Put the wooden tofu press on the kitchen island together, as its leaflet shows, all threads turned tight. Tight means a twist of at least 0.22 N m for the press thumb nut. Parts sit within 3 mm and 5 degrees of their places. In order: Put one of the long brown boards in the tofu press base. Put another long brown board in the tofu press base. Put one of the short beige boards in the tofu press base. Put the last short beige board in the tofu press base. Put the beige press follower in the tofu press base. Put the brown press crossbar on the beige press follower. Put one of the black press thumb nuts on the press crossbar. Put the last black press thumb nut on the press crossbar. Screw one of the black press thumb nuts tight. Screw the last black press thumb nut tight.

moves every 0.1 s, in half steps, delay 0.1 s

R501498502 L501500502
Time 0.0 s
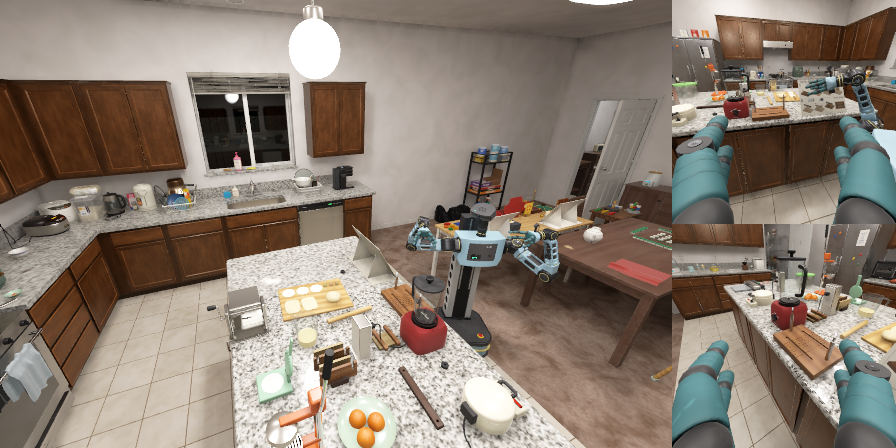C523 R639717663479529407402497521112t519434631i519566631m481566631r481434631e647767752 L777704643401507487487500599112t519566631i519434631m481434631r481566631e848775647

R501496502 L501496502
R501490502e500490500 L501490502e500490500
R503480503e500482500 L503480503e500480500
R503468503e503470501 L503468503e501470502
R503456503e501458502 L503458503e500458500
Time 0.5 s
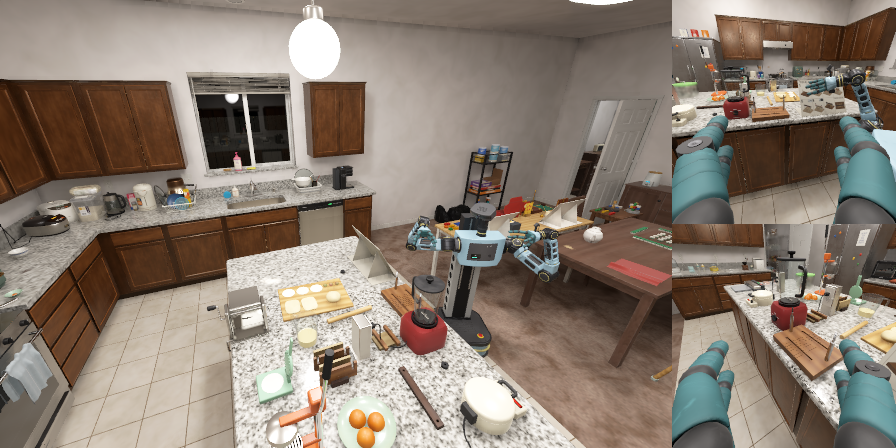C523 R639716662479529407402497521112t519434631i519566631m481566631r481434631e647766752 L777703643401507487487500599112t519566631i519434631m481434631r481566631e848773646

R501446502e497448499 L501446502e499448498
R501436502e494440496 L501436502e500438496
R501432502e493436494 L501432502e500434496
R501438502e497440499 L502438504e502438499
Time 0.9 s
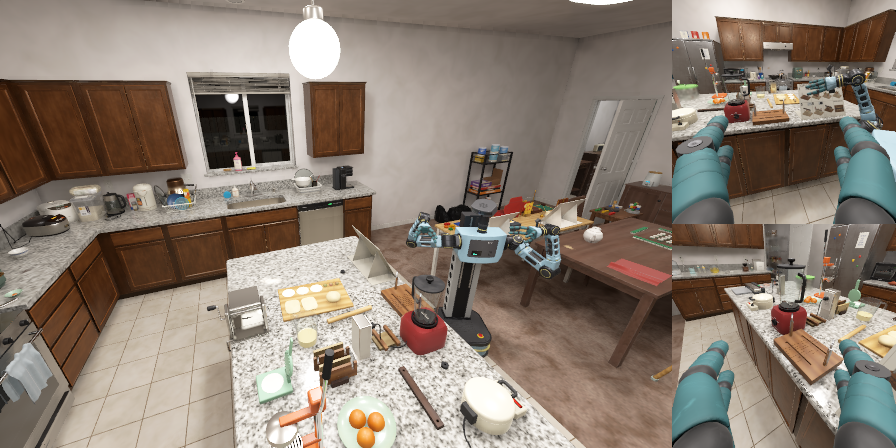C523 R639708663479529407402497521112t519434631i519566631m481566631r481434631e646758752 L777695643401507487487500599112t519566631i519434631m481434631r481566631e848765646

R501442502e500444500 L502444504e500444500
R503444503e501446502 L502446504e500446500
R503444503e500446500 L503444501e500446500
R503442501e500444500 L503442501e500444500
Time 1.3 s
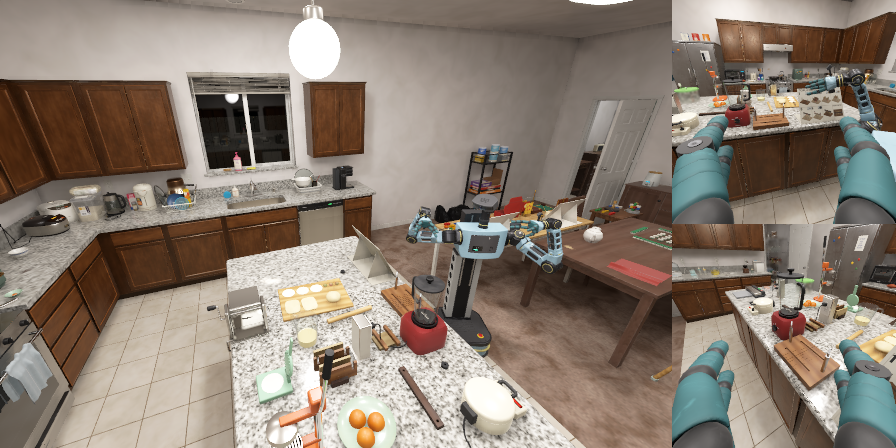C523 R639698662479529407402497521112t519434631i519566631m481566631r481434631e646748752 L777685643401507487487500599112t519566631i519434631m481434631r481566631e848755646

R501442502e500444500 L503442501e500442500
R501444502e500446500 L502444504e500446500
R502446504e501448502 L502448504e500448500
R502448504e500450500 L502448504e500450500
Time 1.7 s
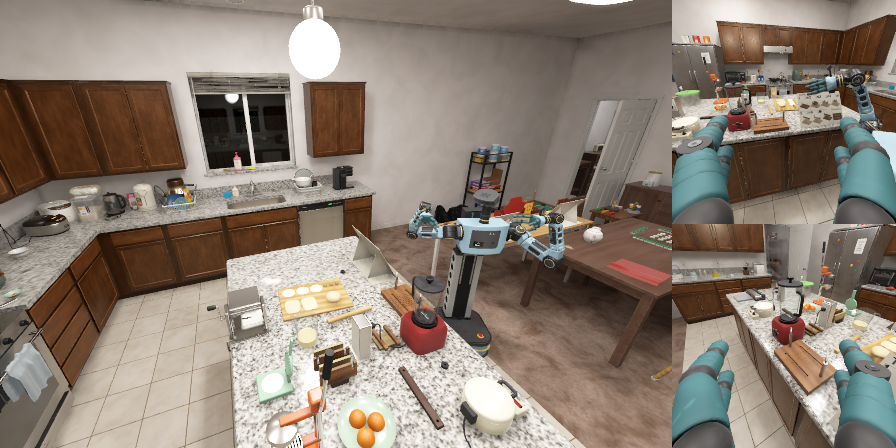C523 R639687662479529407402497521112t519434631i519566631m481566631r481434631e646736752 L777674643401507487487500599112t519566631i519434631m481434631r481566631e848744646

R502448504e501450502 L502450504e500450500
R503450501e500452500 L501450502e500452500
R503450501e501452502 L501450502e500452500
R503448501e500450500 L503448501e500450500
